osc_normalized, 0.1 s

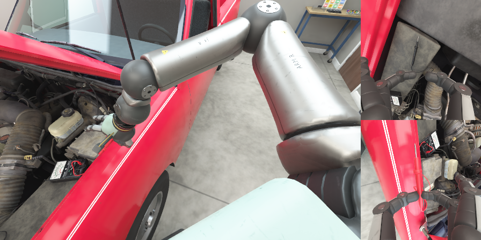R 500 49 1213, 42 40 -82, 60 55 58, 3, tips 0 -13 128, 23 78 145, 0 8 130, -23 88 140. L 369 551 1131, -6 -16 -99, 37 91 -17, 15, tips 0 17 129, 23 -102 129, 0 -16 130, -23 -102 129. Base. Head -25 48. Camera 128 -35 1644, 60 -28 -74, -42 -91 0

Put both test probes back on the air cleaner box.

[-0.001, 0.004, 0.000, 0.000, 0.000, 0.000, 1.00, 0.000, 0.000, 0.000, 0.000, 0.000, 0.000, 0.000, 0.000, 0.000, 0.000, 0.000, 0.000, -0.001, 0.004, -0.002, 0.000, 0.000, 0.000, 0.75, 0.000, 0.000, 0.000, 0.000, 0.000, 0.000, 0.000, 0.000, 0.000, 0.000, 0.000, 0.000, -0.014, 0.031, 0.072, 0.000, 0.000]
